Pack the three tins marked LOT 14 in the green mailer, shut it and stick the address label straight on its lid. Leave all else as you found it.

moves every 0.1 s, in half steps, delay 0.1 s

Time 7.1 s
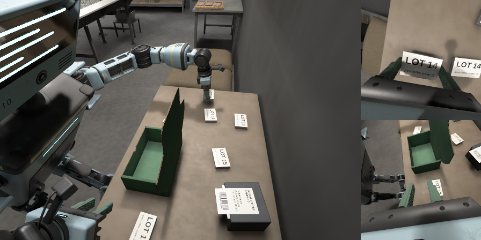C543 R450607294514573567598500480034e382589214 L530649455519598498486500401089e445599477

L429462434501500497500e468486526
L427468430503502496500e475490520
L429474429503502496500e479492516
L429476426503502496500e489492508
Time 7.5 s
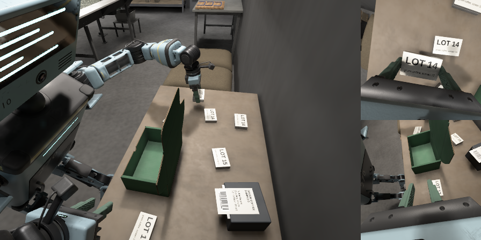C543 R450607294514573567598500480034e382589214 L515640441521598499485502401089e438596482

L429480426504502495500e495490503
L431480426505502493500e501486497
L432478423507502492500
L436478421507502492500
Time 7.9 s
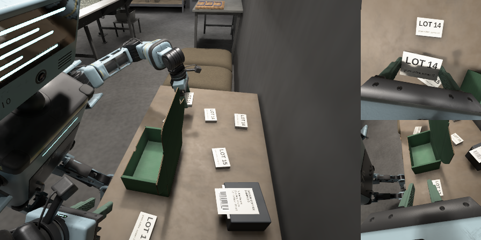C543 R450607294514573567598500480034e382589214 L500635425526597502484506401089e437594483

L440476416505502493500
L444478412503502494500
L452480410503504496500e545464444
L460484403499504503500
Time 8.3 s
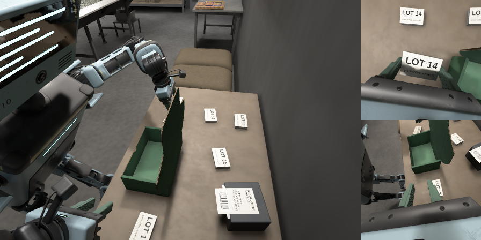C543 R450607294514573567598500480034e382589214 L487631408532595506483511402089e444590477

L466490398495502507500
L472498395494500510500
L473502394492502511500e545480418
L473510394490502512500
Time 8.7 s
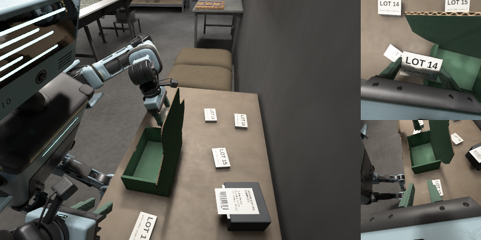C543 R450607294514573567598500480034e382589214 L479628386528596504482509402089e455584461

L476514399490502512500
L483520416493500508500
L488520439495500507500
L493512470
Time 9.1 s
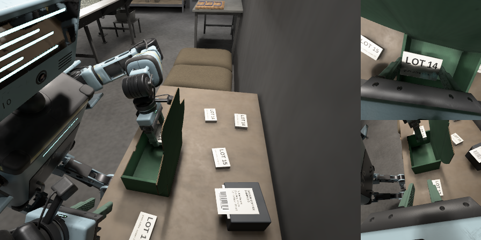C543 R450607294514573567598500480034e382589214 L474631365521598498481502402089e463583444

L498502492
hold
L500500500
L500502496
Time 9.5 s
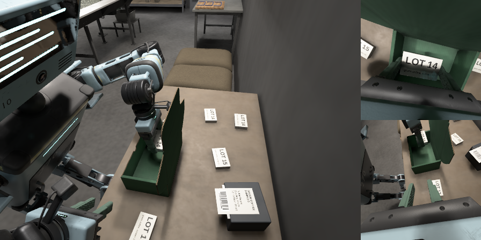C543 R450607294514573567598500480034e382589215 L473633361519598497481500402089e464584440

L492516481
L487536466e510506468
Re498494501 L488560464500502500500
L493578470
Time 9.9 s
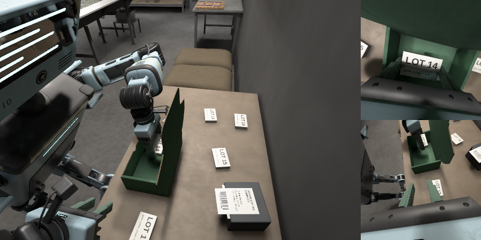C543 R450607294514573567598500480034e382590214 L472637358519598497481501402089e465584437

L498576483
L499564494
L499546498
L500530500500500500515
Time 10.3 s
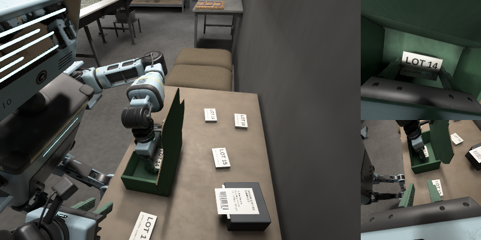C543 R451607294514573567598500480034e381589215 L471652353519598497480500402089e468592432

L500514500
hold
L500500500
hold
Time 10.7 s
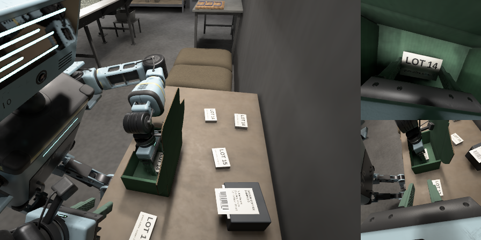C543 R450607294514573567598500480034e381589215 L471656353519598497480500402089e468595432

hold
hold
hold
L502468504
L503436510e494464514
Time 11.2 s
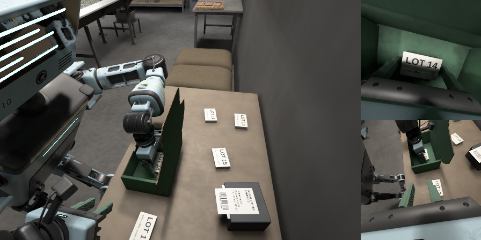C543 R450607294514573567598500480034e381589215 L471656353519598497480500402104e468595432

L505416522e486452530
L507412539e481454542
L514422561
L520434576
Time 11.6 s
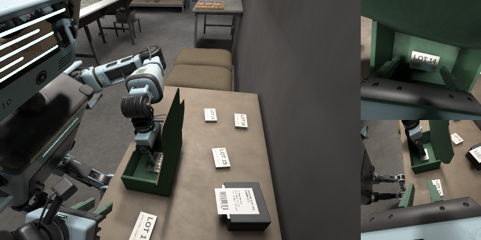C543 R450607294514573567598500480034e381589215 L472640358519598496480500402104e465586438

L522452588500500500500
L524466596
L528480600499504498500e455508590
L531488601499506498500e449512588
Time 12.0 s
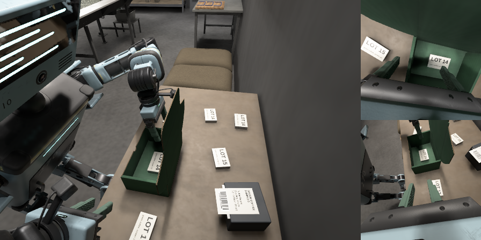C543 R450607294514573567598500480034e381589215 L477629376519598496480500402104e458584455

L531494601500506500500e449520579
L532498599500506500500e449522570
L540496597499508498500
L549496592498506496500
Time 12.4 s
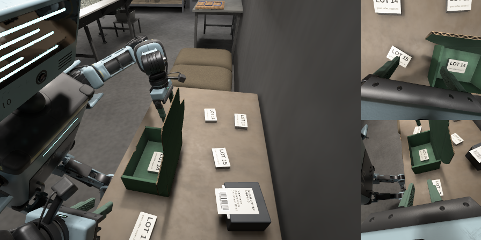C543 R450607294514573567598500480034e381589215 L484627398519598494475499403104e447588473

L567500575500498496500
L585506554501488493500
L597518542501480493500
L597528534501476493500e523504479
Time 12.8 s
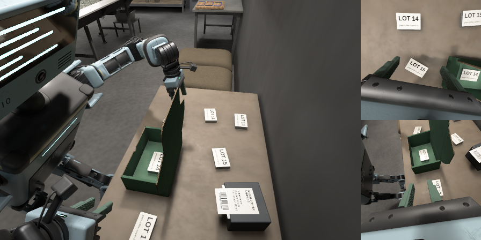C543 R450607294514573567598500480034e381589215 L498627414523597493476499403104e441592479

L596536531501476493500e527504474
L592542528502478495500e527510474
L571546519500484496500e523514479
L549542511
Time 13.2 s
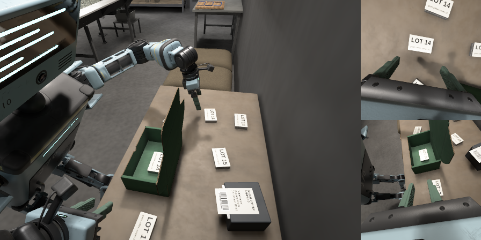C543 R450607294514573567598500480034e381589215 L518634422527596498492500400104e446594475

L523526506
hold
hold
hold
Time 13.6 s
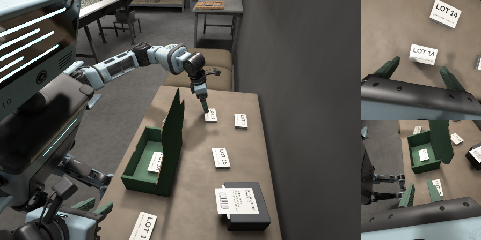C543 R450607294514573567598500480034e381589215 L524640424528596498496500400104e449596473

hold
hold
L509520495500498500500
L519540492
L523554492
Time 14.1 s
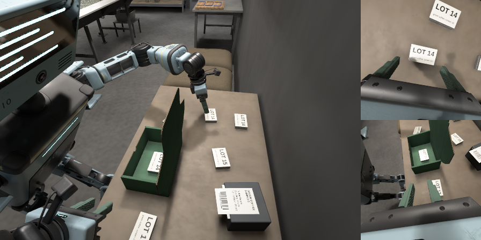C543 R450607294514573567598500480034e381589215 L525642423528596499496500400104e449596472

L522554495
L518548495
L512538498
L509526500
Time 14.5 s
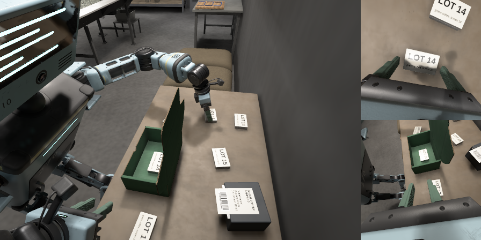C543 R450607294514573567598500480034e381589215 L529653422528596499496500400104e452601469

L506518499
L502510499
hold
hold
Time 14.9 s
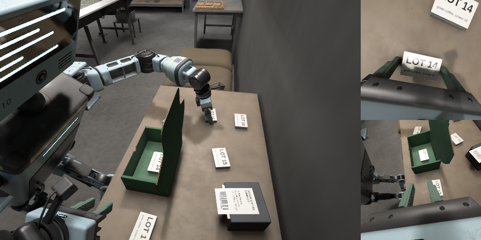C543 R450607294514573567598500480034e381589215 L531657422528596499496500400104e453603469

L500500500500500500480
hold
hold
hold
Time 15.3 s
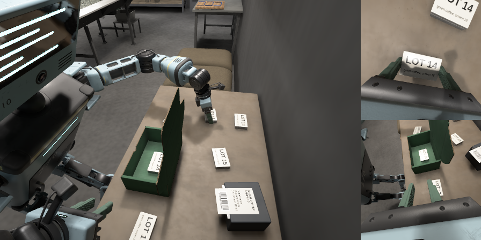C543 R450607294514573567598500480034e381589215 L530657422528596499496500400089e453603469

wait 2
L487474498e496480505
L473446496
L450428490
L431430485
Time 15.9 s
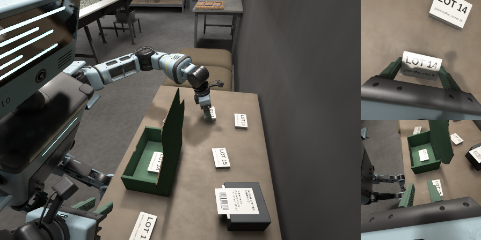C543 R451607294514573567598500480034e381588215 L528652421529596499496500400089e451599470

L419434480498502501500
L410444475
L405452474496502500500
Re500502500 L401456471493502499500e466484529
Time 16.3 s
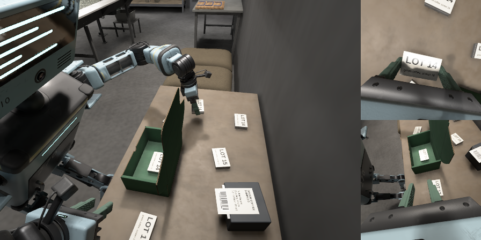C543 R450607294514573567598500480034e381588214 L511638417529596498496499400089e445596476

L403460466493504499500
L407464457494506501500
L419472437496508502500
L434482417498508501500
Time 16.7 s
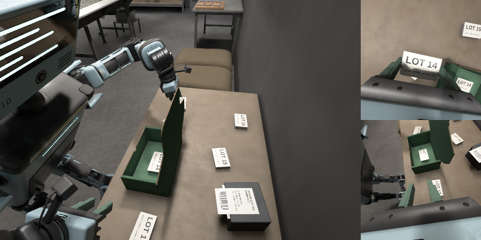C543 R450607294514573567598500480034e381588215 L491629410530595493493494400089e439593481

L449492405503508501500e549470447
L460498399504508500500e558466426
L467504395504508500500e561470414
L469508394503508501500e558476404
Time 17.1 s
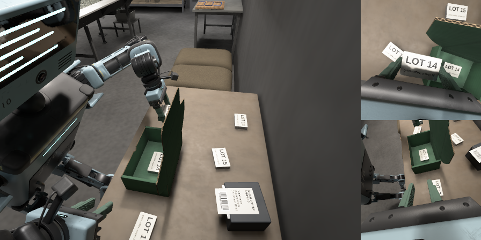C543 R450607294514573567598500480034e381588215 L479627391529595492487496401089e449587470

L472514395503506501500e553482399
L474518400503506501500e544484400
L479520418503506501500
L486518439
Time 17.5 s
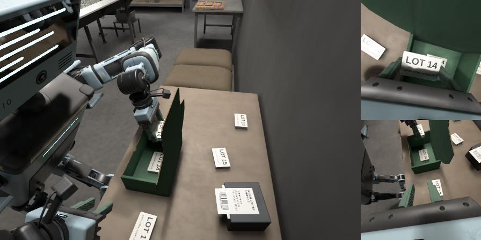C543 R451607294514573567598500480034e381589215 L473630368528596494482499402089e461582449

L492512468500502500500
hold
hold
hold
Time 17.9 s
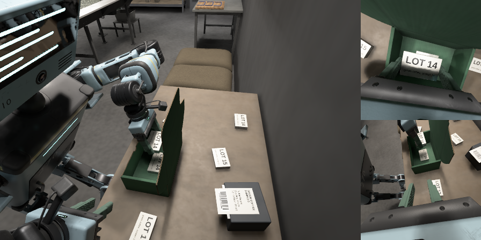C543 R451607294514573567598500480034e381589215 L471633360528596494481500402089e464582440

L494514485
L489532470
L488552468502502499500
L492564477
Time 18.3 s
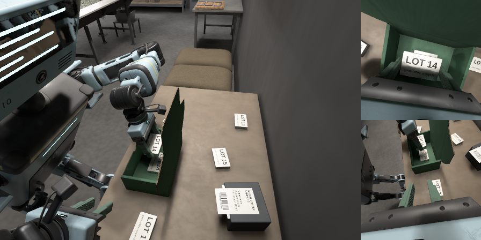C543 R450607294514573567598500480034e381589215 L470636357528596494481500402089e465584437

L496560488
L500548496e506522494
L501534497e504510498
L500524500500500500514
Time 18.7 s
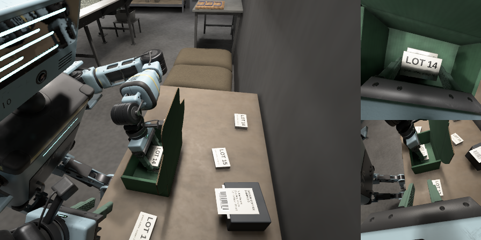C543 R451607294514573567598500480034e381589215 L469648354528596495480500402089e467590433

L500514500
hold
L500500500
hold
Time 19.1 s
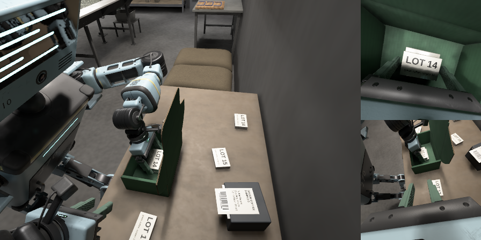C543 R450607294514573567598500480034e381589215 L469652354528596494480500402103e467591433

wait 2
L500468504
L504436512
L509416529
L513414550
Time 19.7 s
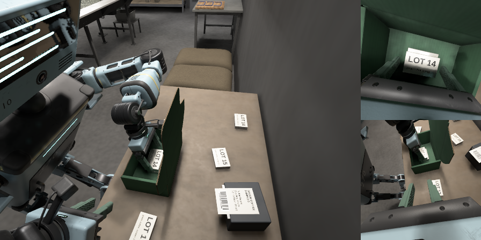C543 R451607294514573567598500480034e381589215 L469645355528596494480500402103e467588434

L519424569e470470572
L525440582e464480587
L531458592e460496591
L535470599502500499500e457510590
